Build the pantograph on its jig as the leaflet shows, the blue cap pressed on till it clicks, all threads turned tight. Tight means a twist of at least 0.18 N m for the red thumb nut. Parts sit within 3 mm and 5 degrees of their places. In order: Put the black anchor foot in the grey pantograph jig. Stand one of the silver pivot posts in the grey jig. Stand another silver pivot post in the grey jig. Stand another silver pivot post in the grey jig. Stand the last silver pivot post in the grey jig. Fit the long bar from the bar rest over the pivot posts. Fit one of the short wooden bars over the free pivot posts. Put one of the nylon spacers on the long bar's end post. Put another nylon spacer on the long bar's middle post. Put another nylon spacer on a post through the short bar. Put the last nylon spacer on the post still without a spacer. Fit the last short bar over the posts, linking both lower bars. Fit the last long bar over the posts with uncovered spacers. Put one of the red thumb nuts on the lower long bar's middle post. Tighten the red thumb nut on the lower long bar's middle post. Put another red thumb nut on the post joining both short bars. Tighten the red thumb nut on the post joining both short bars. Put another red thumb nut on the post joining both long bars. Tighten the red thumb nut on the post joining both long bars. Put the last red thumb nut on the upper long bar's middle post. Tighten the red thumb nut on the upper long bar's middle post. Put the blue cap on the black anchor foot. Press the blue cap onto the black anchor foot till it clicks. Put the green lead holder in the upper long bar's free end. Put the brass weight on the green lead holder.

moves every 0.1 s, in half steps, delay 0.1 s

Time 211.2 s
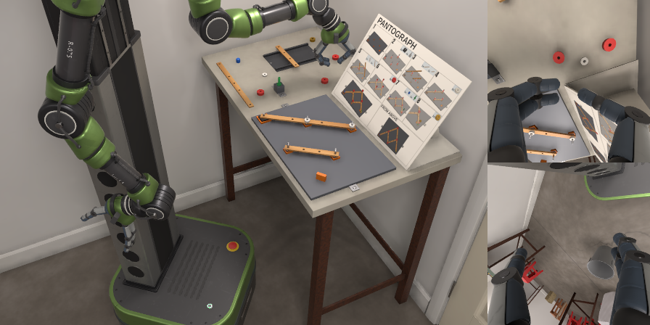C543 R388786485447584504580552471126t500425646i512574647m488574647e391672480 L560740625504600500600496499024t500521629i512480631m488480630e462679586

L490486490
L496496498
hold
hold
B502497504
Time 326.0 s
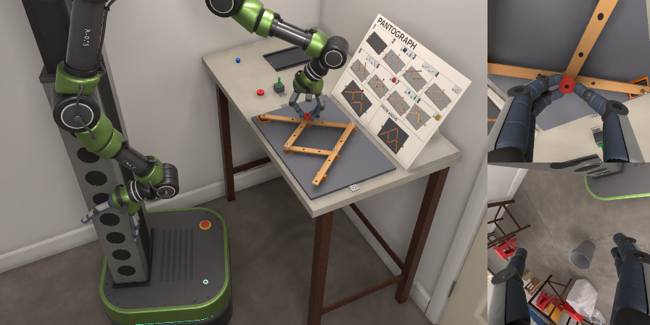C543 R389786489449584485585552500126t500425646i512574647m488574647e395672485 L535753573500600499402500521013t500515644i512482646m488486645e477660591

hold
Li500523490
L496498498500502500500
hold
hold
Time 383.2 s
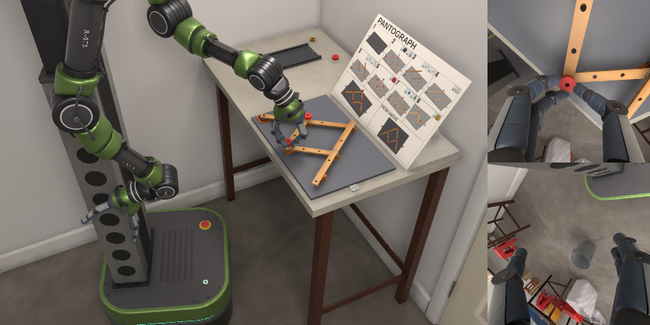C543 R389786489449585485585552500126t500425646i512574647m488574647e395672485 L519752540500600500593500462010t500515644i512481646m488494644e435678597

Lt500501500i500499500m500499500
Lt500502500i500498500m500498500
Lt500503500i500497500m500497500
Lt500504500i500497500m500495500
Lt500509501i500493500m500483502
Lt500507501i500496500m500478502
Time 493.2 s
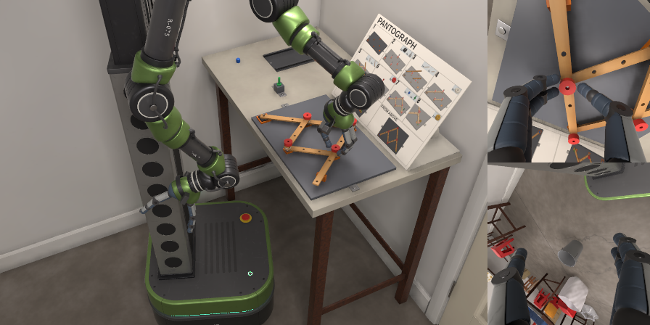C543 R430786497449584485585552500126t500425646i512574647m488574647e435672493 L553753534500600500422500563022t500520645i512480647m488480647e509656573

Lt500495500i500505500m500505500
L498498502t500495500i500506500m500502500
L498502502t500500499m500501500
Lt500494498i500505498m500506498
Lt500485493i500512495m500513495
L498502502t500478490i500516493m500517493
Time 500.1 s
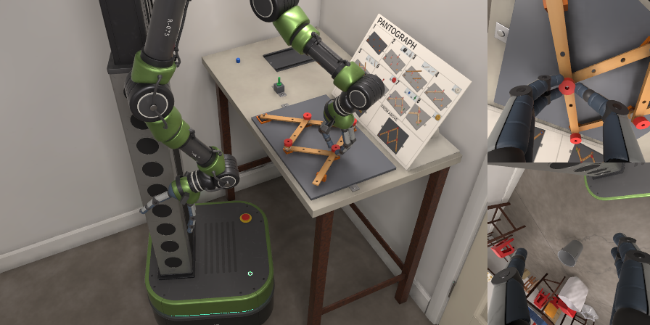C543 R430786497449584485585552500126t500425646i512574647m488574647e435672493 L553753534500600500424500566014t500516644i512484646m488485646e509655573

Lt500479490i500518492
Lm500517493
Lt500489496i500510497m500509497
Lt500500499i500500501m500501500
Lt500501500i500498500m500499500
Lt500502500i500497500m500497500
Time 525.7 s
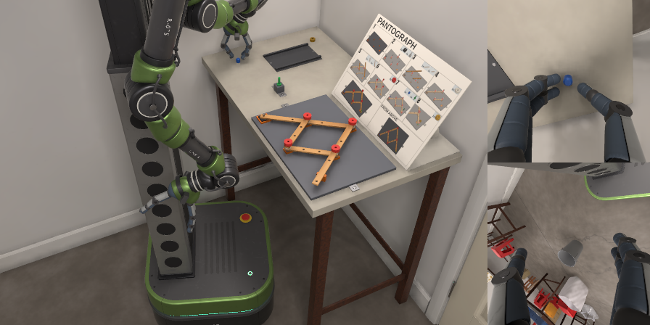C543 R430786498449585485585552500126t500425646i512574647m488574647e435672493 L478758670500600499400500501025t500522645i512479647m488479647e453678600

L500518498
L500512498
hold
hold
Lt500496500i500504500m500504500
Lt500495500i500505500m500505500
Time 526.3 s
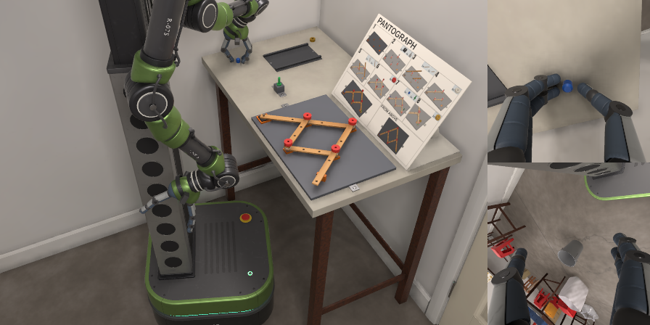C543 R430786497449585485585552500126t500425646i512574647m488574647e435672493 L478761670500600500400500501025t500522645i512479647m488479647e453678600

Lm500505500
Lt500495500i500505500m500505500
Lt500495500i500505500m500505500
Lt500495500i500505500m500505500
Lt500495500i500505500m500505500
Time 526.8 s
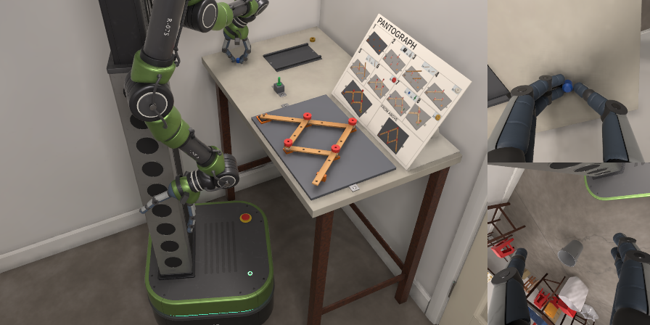C543 R430786498449585485585552500126t500425646i512574647m488574647e435672493 L478761670500600500400500501010t500515646i512487647m488487647e453678600

Lt500495500i500505500m500505500
Lt500499500i500505500m500506500
Lt500496498i500503499m500503499
Lt500492496i500505497m500505497
Lt500488494i500507496m500507496
hold
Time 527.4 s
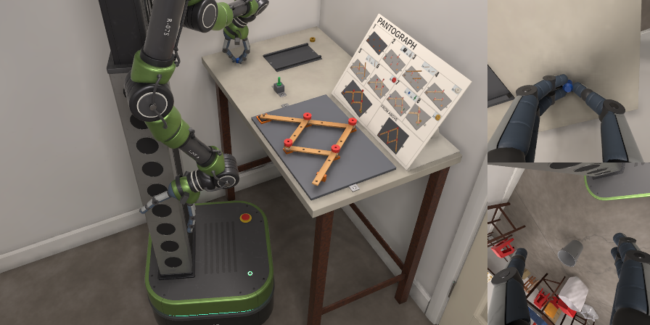C543 R430786498449585485585552500126t500425646i512574647m488574647e435672493 L478761670500600500400500501005t500513645i512490647m488490647e453678600

L500496500t500489496i500507497m500508497
L500490500t500490497
L500480500t500491497
L498470500
L498462500
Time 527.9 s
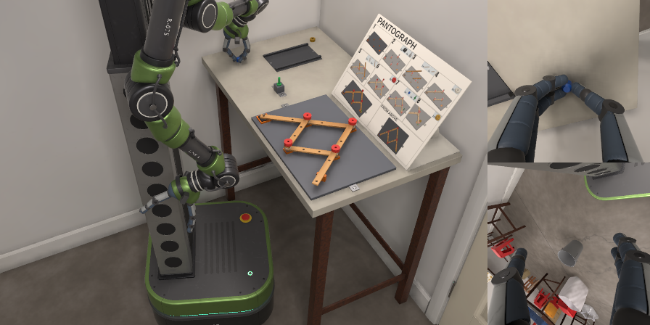C543 R430786498449585485585552500126t500425646i512574647m488574647e435672493 L478759670500600500400500501004t500511645i512490646m488490647e453678599

L500456500
L500458500
L500464500
L500478500
L500490500
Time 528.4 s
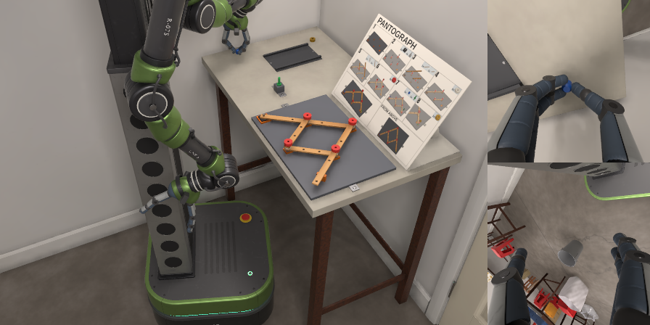C543 R430786497449585485585552500126t500425646i512574647m488574647e435672493 L478751670500600500400500501004t500511645i512490646m488490647e452677598

hold
hold
L508474494500504500500
L521450485500512500500
L552448462500530500500
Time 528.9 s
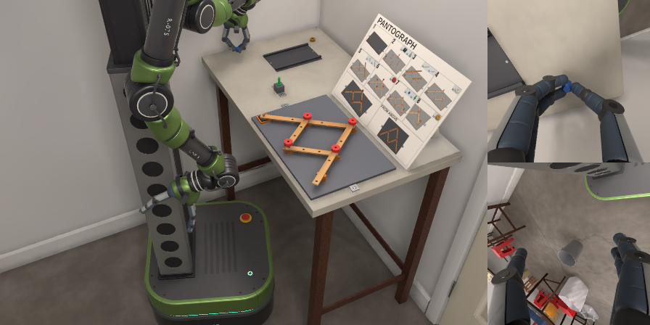C543 R430786498449585485585552500126t500425646i512574647m488574647e435672493 L479748670500600500400500502004t500511645i512490646m488490647e451677597

L585468440500548500500
L609488423498560500500
L616496416498564500500
L616500412498568500500
L610500409498570498500m500509496
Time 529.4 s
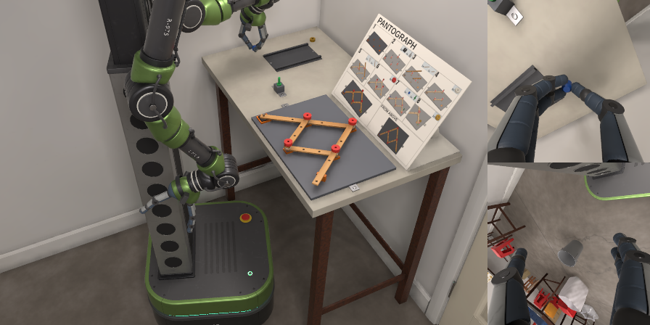C543 R430786497449585485585552500126t500425646i512574647m488574647e435672493 L499742655499600501408499540004t500511645i512490646m488490647e443677604

L599502397498574498500
L585500386498578498500
L560500371498582498500
L536500362498582498500
L505502358498580498500
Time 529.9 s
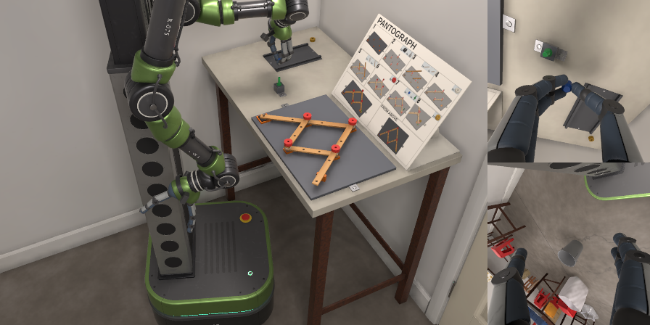C543 R430786498449584485585552500126t500425646i512574647m488574647e435672493 L518742630499600501446499584004t500511645i512490646m488490646e442677616

L483500359498576500500
L463500362496574500500
L452500364496570500500
L448502366496568500500
L446506370496564500500
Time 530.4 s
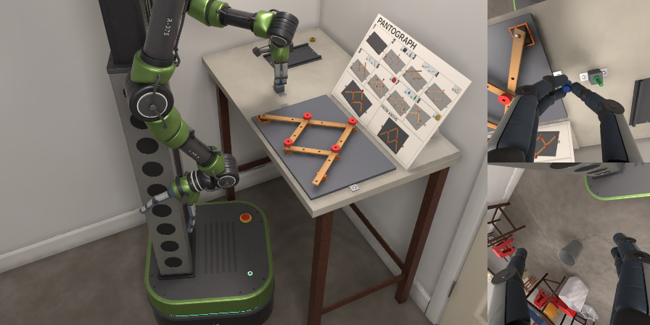C543 R430786497449585485585552500126t500425646i512574647m488574647e435672493 L514742602500600501496499600004t500511645i512490646m488490646e441676627

L453518390498556502500
L464532416498542502500
L480538449498526500500
L491534476
L496520494
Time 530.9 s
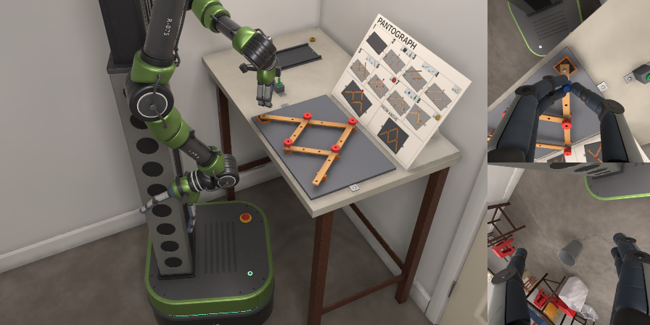C543 R430786497449585485585552500126t500425646i512574647m488574647e435672493 L504747580500600501535499594004t500511645i512490646m488490646e450677633

hold
L500502500
hold
hold
hold
L494504504
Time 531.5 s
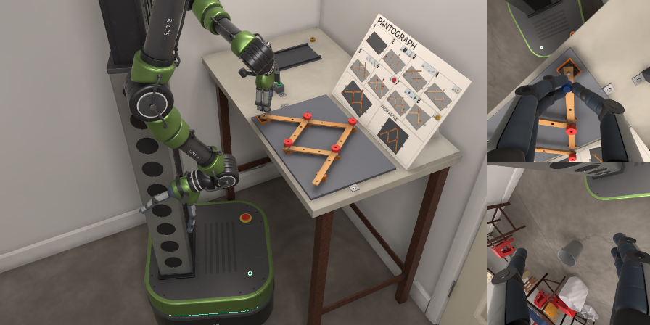C543 R430786497449585485585552500126t500425646i512574647m488574647e435672493 L504749579500600500535500594004t500511645i512490646m488490646e450677633

L488510509
L486514511
L490514508
L494512504
L498512500500500502500
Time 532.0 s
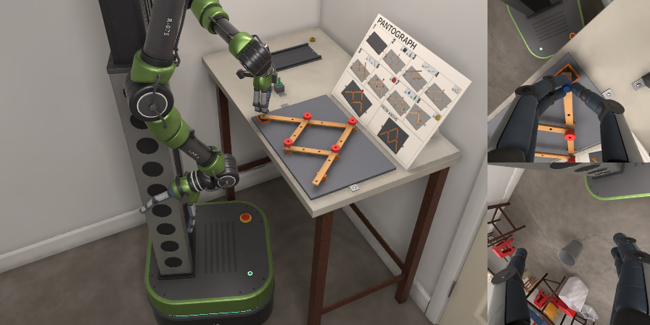C543 R430786498449585485585552500126t500425646i512574647m488574647e435672493 L502751581500600500535500594004t500511645i512490646m488490646e449676634

L498510498
L500506498
L500504500
L502502502
L500502502
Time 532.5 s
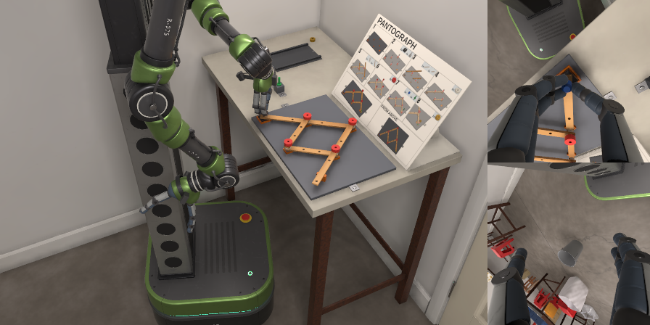C543 R430786497449585485585552500126t500425646i512574647m488574647e435672493 L502753581499600500535500594004t500511645i512490646m488490646e450677634

L498502502
L498508500
L500512500
L500512500
hold
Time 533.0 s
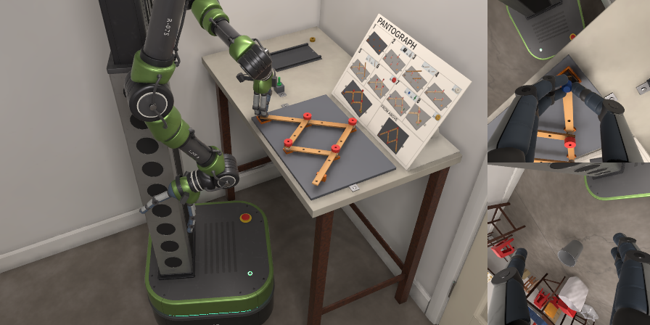C543 R430786497449585485585552500126t500425646i512574647m488574647e435672493 L502755581499600500535500594004t500511645i512490646m488490646e450677634

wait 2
Lt500493497i500505498m500507497
Lt500498499i500502499m500502499
Lt500501500i500499500m500499500
Lt500502500i500498500m500498500
Lt500503500i500497500m500497500
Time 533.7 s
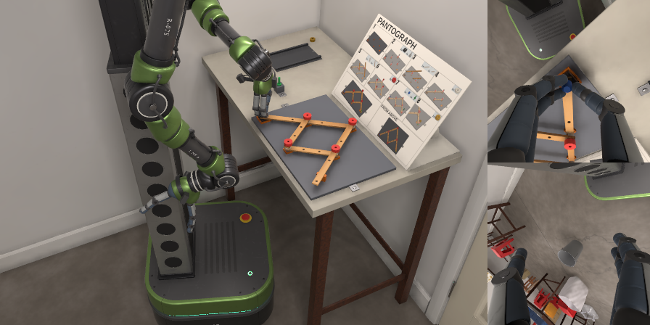C543 R430786497449585485585552500126t500425646i512574647m488574647e435672493 L502755581499600500535500594007t500513645i512489646m488489647e450677634

Lt500504500i500496500m500496500
Lt500509500i500490500m500490500
Lt500507500
Li500494500m500494500
Lm500498500
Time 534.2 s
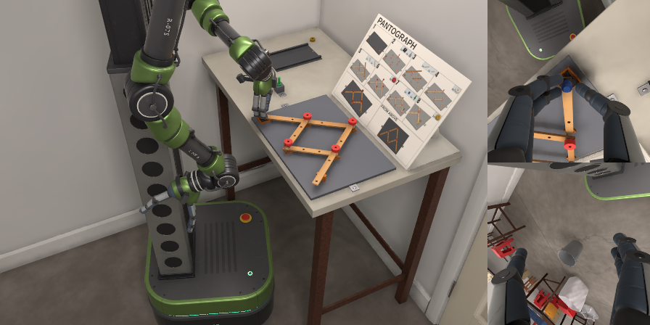C543 R430786497449585485585552500126t500425646i512574647m488574647e435672493 L502755581499600500535500594022t500520645i512481646m488481646e450677634

L500498500
L500494500
L500486500
L500478500
L502470504
L519456515
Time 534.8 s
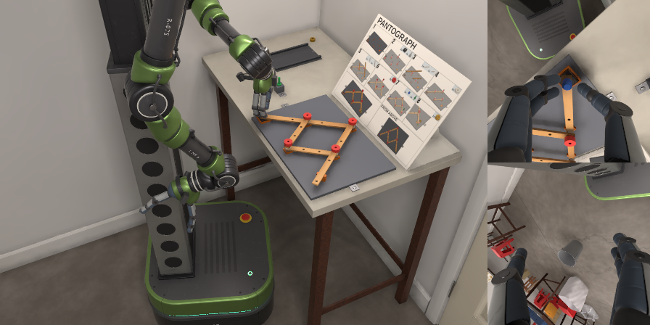C543 R430786497449585485585552500126t500425646i512574647m488574647e435672493 L502752581499600500535500594026t500522645i512479646m488479647e449677634

L533448524
L531458523
hold
hold
hold
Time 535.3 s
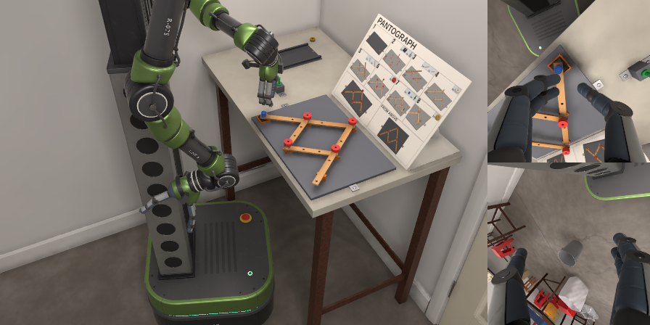C543 R430786497449585485585552500126t500425646i512574647m488574647e435672493 L506744584499600500535501594026t500522645i512479646m488479647e447676634

hold
Lt500497501i500500501m500501501
Lt500482502i500506502m500504503
Lt500461498i500508508m500508507
Lt500445486i500510507m500506508
Lt500452482i500509505m500510505
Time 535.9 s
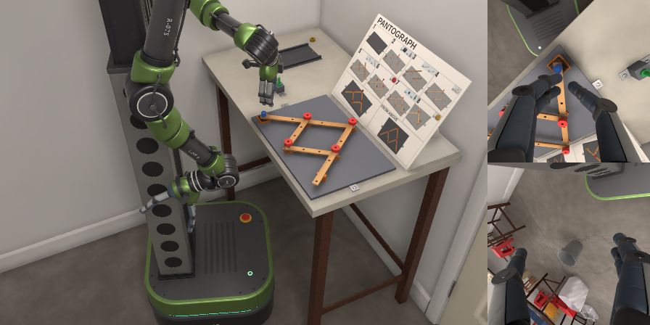C543 R430786497449585485585552500126t500425646i512574647m488574647e435672493 L506744584499600500535500594000t500499647i512482652m488482652e447676634

Lt500470484i500506502m500507502
Lt500480487i500508500m500508500
Lt500485490i500508499m500508499
Li500507500m500507500
L500504500t500487490
L500514500500500498500
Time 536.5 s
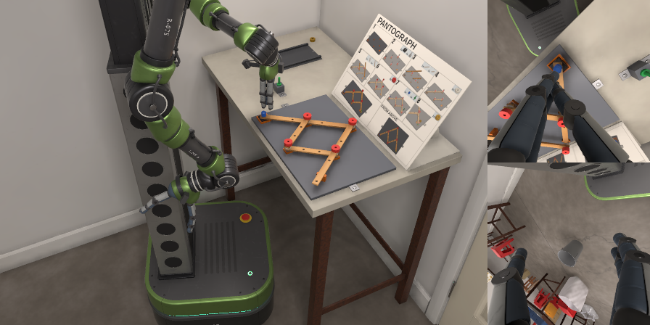C543 R430786497449585485585552500126t500425646i512574647m488574647e435672493 L506744584499600500535500594000t500478643i512475658m488475658e447676634

L500520500t500487489i500510499m500508499
L498520500t500485488i500512499m500508499
L500518500t500484487m500509499
L500516500t500484486m500509499
L500514500t500482484i500512499
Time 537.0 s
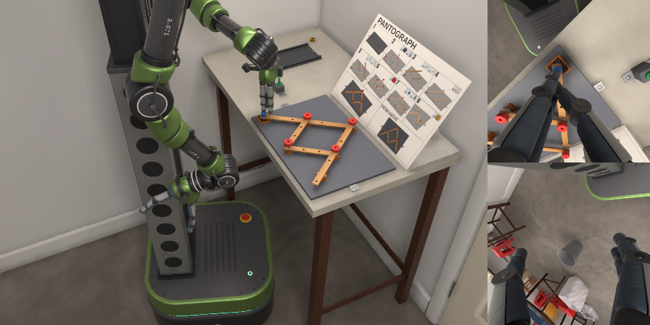C543 R430786497449585485585552500126t500425646i512574647m488574647e435672493 L506748584500600500535500594000t500480644i512477658m488477658e447676634

L500514500t500483485i500511499
L500516502t500484486m500507499
L500520504i500512498
L498522504t500484486i500513498m500506499
L498526504t500483485i500514497
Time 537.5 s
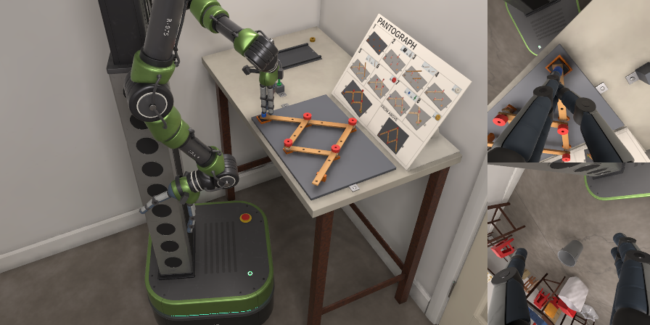C543 R430786497449585485585552500126t500425646i512574647m488574647e435672493 L506750584500600499535501594000t500482643i512478658m488478658e447676633

L500530506t500483485m500504500
L500534508i500514497
L500536508t500482484i500514497
Lt500483484i500515497
hold
